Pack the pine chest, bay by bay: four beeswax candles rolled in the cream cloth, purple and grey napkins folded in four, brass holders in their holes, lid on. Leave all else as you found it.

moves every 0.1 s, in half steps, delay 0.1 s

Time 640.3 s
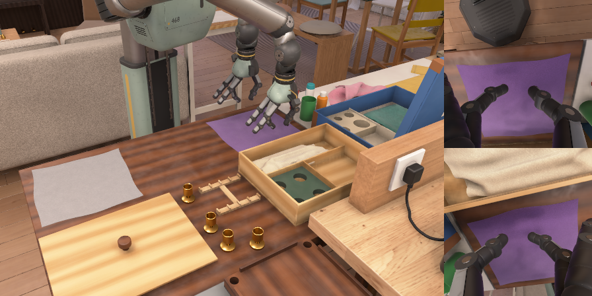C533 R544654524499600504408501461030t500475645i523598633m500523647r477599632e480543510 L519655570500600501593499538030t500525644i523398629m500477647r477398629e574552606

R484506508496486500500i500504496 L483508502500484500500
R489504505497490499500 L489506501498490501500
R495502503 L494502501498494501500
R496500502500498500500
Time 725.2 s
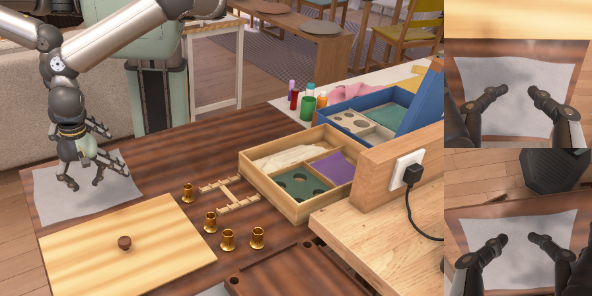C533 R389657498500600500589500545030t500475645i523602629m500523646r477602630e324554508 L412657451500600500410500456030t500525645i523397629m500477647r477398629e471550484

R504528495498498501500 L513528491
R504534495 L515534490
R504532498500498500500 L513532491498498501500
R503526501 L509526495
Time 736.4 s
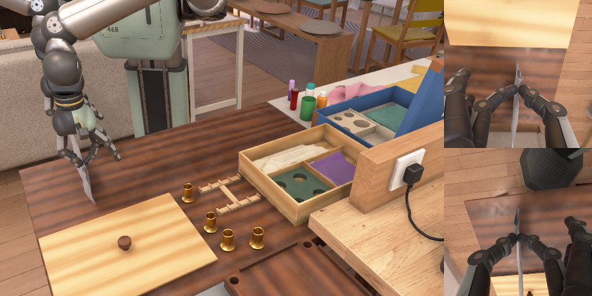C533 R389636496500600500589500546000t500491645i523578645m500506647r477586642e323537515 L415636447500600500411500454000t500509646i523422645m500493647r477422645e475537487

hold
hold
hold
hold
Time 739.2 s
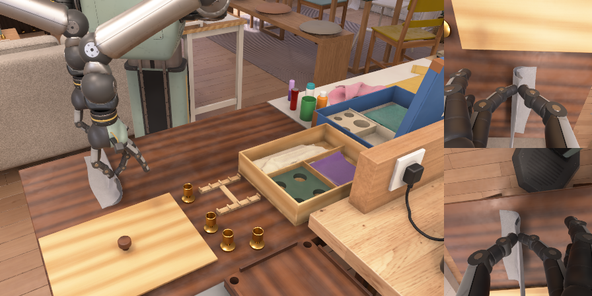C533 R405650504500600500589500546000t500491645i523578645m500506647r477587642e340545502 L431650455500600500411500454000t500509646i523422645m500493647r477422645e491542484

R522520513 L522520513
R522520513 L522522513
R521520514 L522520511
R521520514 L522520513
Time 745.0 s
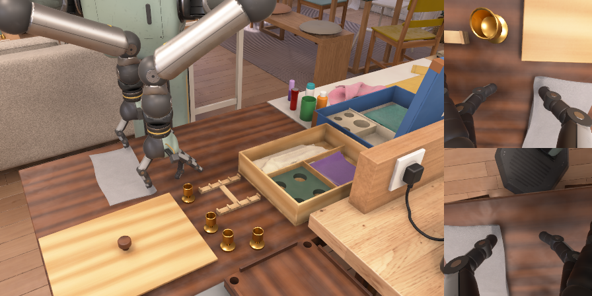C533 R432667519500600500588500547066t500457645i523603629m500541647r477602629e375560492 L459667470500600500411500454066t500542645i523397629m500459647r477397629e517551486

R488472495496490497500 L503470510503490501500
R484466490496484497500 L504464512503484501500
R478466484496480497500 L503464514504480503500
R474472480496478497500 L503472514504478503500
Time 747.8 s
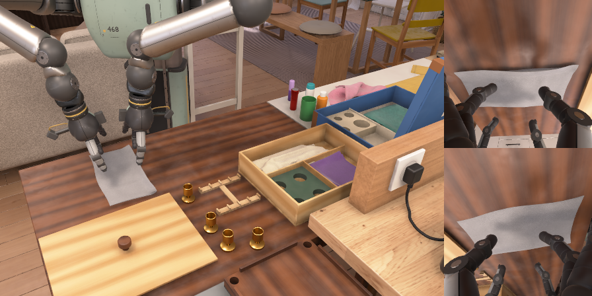C533 R413657480522597508466500594066t500457645i523603629m500541647r477602629e337551501 L438657488486599495534500406066t500542645i523397629m500459647r477397629e515554485

R502504495499482498500 L481502503500482500500
R503502496499488498500 L487502502498488501500
R502500499500494500500 L494502501498492501500
L498500501500496500500
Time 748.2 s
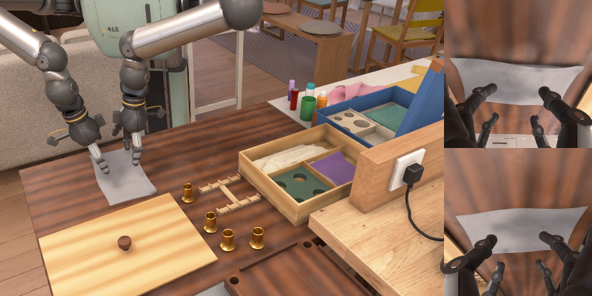C533 R414658478522597511455500589066t500457645i523603629m500541647r477602629e340551500 L434658488486599493545500411066t500542645i523397629m500459647r477397629e510555483

hold
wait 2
R499500503 L499500503
R499504503 L499504503
R497512504 L502512504500502500500e497504499
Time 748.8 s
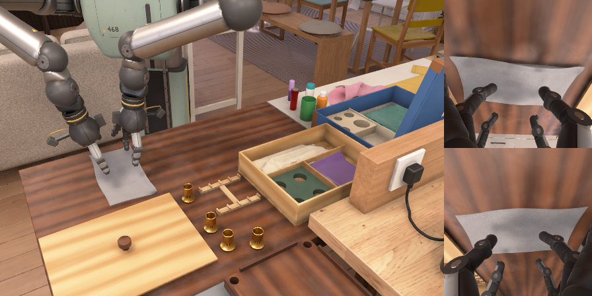C533 R414658478522597511454500589066t500457645i523603629m500541647r477602629e340551500 L434658488486599493546500411066t500542645i523397629m500459647r477397629e509555483

R496520505500502500500 L502520504
R496526505e504514495 L499526503500502500500
R496528505500504500500e504512495 L497530504500504500500
R496526505e504516495 L499526503
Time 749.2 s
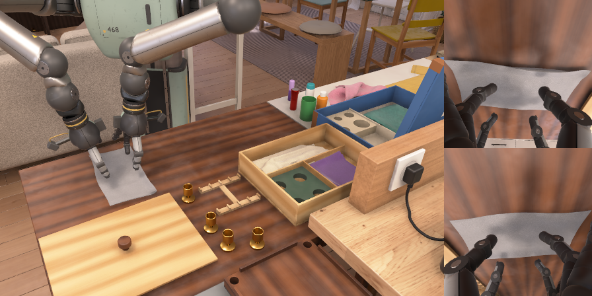C533 R413662478522597511455500589066t500457645i523603629m500541647r477602629e340553500 L434662488486599493545500411066t500542645i523397629m500459647r477397629e508557482

R498522505e500518496 L502520504
R500514504 L501514502
R501510502 L499512503
R499510503 L500510504
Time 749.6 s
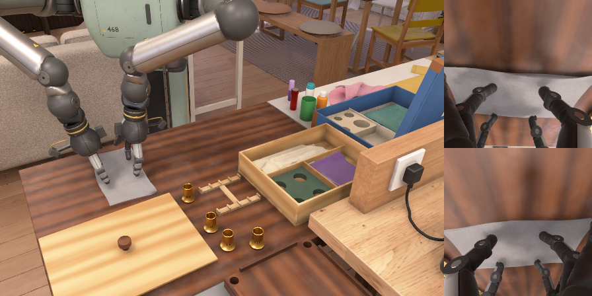C533 R412668479522597511456500590066t500457645i523603629m500541647r477602629e340556499 L434668489486599493544500410066t500542645i523397629m500459647r477397629e507561482

R499508503 L501508502
R501506502 L500506500
R501504502 L501504502
R501504502 L501502502
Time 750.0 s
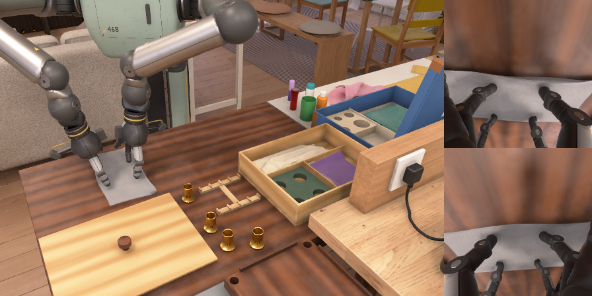C533 R412670479522597511456499590066t500457645i523603629m500541646r477602629e341558499 L434670489486599493544500410066t500542645i523397629m500459647r477397629e507562481

hold
hold
Rt500503500m500496500 Lt500496500m500504500
Rt500505500m500495500 Lt500495500m500505500
hold
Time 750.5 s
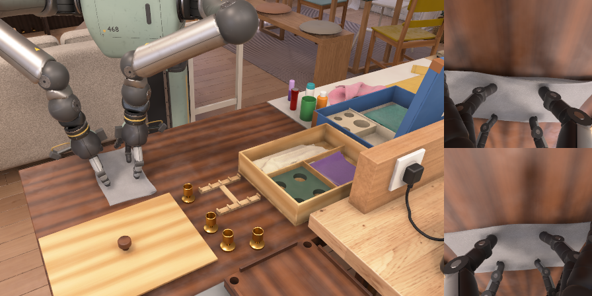C533 R412670479522597511456499590066t500458645i523603629m500541646r477602629e341558498 L434670489486599494544500410064t500541645i523397629m500460646r477397629e507563481

Rt500505500m500495500 Lt500495500m500505500
Rt500505500m500495501 Lt500495500m500505500
Rt500505500m500495501 L501502502t500495500m500505500
Rt500505500m500495501 Lt500495500m500505500
Rt500505500 Lt500495500m500505500
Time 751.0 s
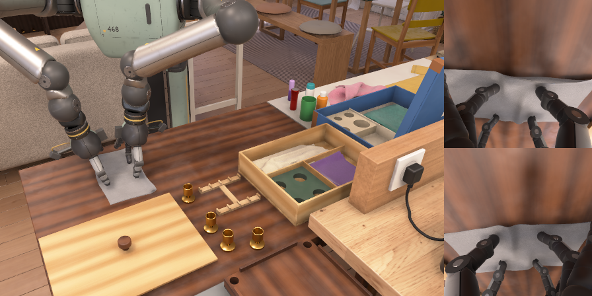C533 R412670479522597511456500590058t500462645i523603629m500538646r477602629e341558498 L434670489486599493544500410055t500537645i523397629m500464646r477397629e507563481

Rt500505500m500495500 Lt500495500m500505500
Rt500505500m500495500 Lt500495500m500505500
Rt500505500m500495500 Lt500495499m500505500
Rt500505500m500495500 Lt500494499m500505500
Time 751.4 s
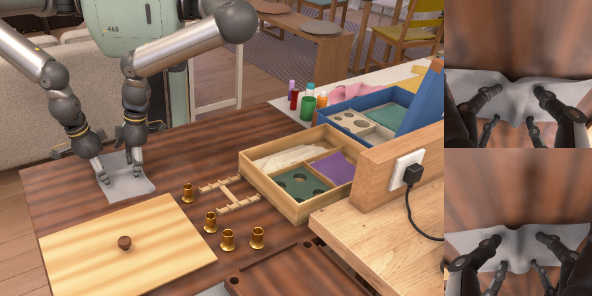C533 R412670479522597511456500590052t500465645i523603629m500535646r477602629e341558498 L434670489486599493544500410048t500534645i523397629m500468646r477397629e507563481

Rt500505500m500495500
Rt500505500 Lt500495500m500504500
Rt500505500m500496500 Lt500496500m500504500
Rt500505500m500496501 Lt500496500m500504500
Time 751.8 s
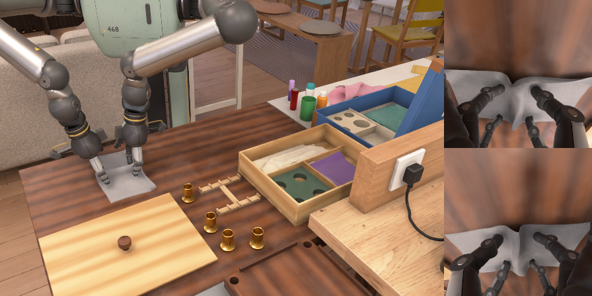C533 R413670479522597511456500590046t500468645i523603629m500531646r477602629e341558498 L434670489486599493544500410039t500529645i523397629m500472646r477397629e507563481

R499506503500500500500t500505500m500496501 Lt500496500m500504500
Rt500505500m500496501 Lt500496500m500504500
Rt500506500m500495500 Lt500496500m500504500
Rt500506500m500495500 Lt500496500m500504500
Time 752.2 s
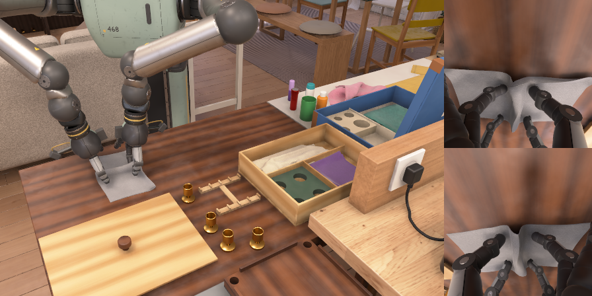C533 R412670479522597511456500590040t500472645i523603629m500529647r477602629e340558499 L434670489486599493544500410032t500526645i523397629m500476646r477397629e507563481

Rt500506500m500495500 Lt500496500m500504500
Rt500506500m500495500 Lt500496500
Rt500506499m500495500 Lt500496500m500504500
Rt500506499m500495500 Lt500495500
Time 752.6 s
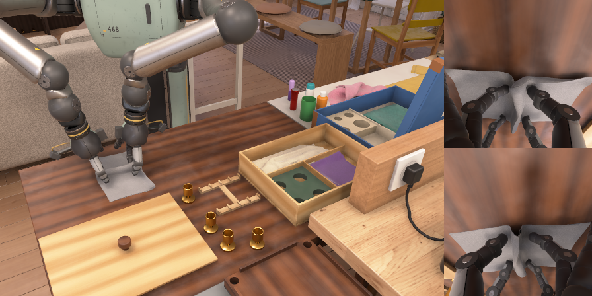C533 R413670478522597510456501590031t500475645i523603629m500524646r477602629e340558499 L434670489486599493544500410025t500523645i523397629m500480646r477397629e507563481

Rt500506499m500496500 Lm500504500
Rm500496500 Lt500495500m500504501
Rt500505500m500496500 Lt500495500
Rm500496500 Lt500495500m500504500
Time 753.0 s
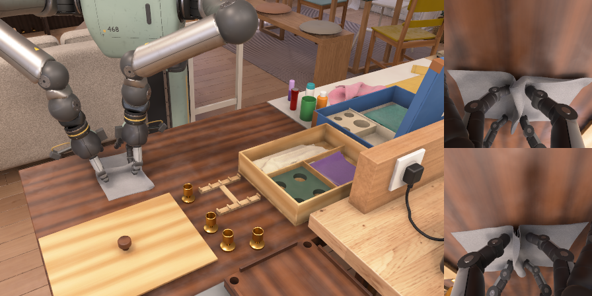C533 R413670479522597510456501590023t500479645i523603629m500519646r477602629e340558499 L434670489486599493544499410018t500520645i523397629m500484646r477397629e507563481

Rt500505500m500496500 Lt500495500m500505500
Rt500505500m500496501 Lt500495500m500505500
Rt500505500m500496501 Lt500495500m500505500
R496506506t500506500m500496501 Lt500495500m500505500
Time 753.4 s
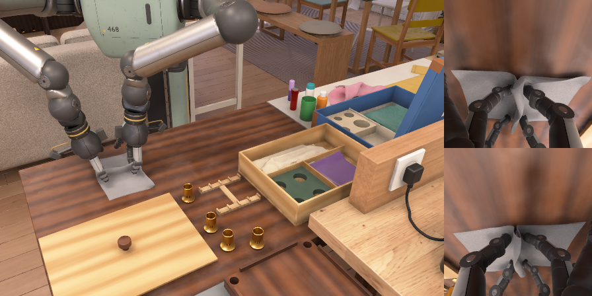C533 R413670478523597510456501590016t500481645i523603629m500515646r477602629e340558499 L434670489486599493544500410010t500516645i523397629m500488647r477397629e507562481

Rt500506500m500495500 Lt500494500m500505500
Rt500506500m500495500 Lt500494500m500505500
Rt500506500m500494500 Lt500494500m500506500
Rt500506500m500495500 Lt500493499m500506499
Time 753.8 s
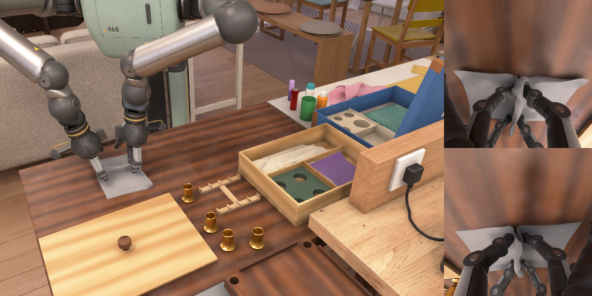C533 R413670479523597510456501590008t500485645i523603629m500511647r477602629e340558499 L434670489486599493544499410003t500513646i523397629m500493647r477397629e507562481

Rt500506500m500494500 Lt500495499m500507499
Rt500507499m500494499 Lt500492496i500501501m500510495r500501501
Rt500503499m500497499 Lt500487494i500505505m500517491r500504503
Rt500509496i500498502m500490495r500498502 Lt500482492i500506505m500523488r500507506
Rt500513494i500494505m500482491r500495504 Li500506505r500507505
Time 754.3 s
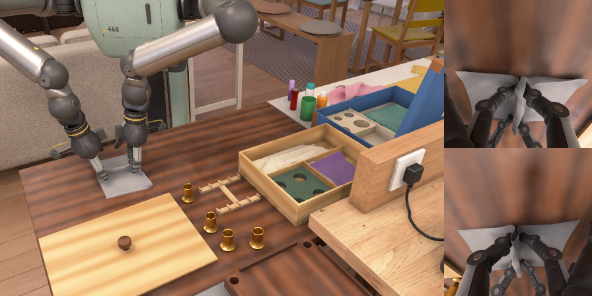C533 R413669479523597510456501590002t500488646i523603629m500508648r477602629e340558499 L434670489486599493544499410000t500512646i523398630m500494647r477399630e507562481

Rt500517492m500478488r500494505 Li500506505m500522488r500506505
Rt500516493i500494505m500478489r500494505 Li500506505r500506505
Ri500494505r500494505 Li500507505r500507504
Ri500494505r500493505 Lr500506504
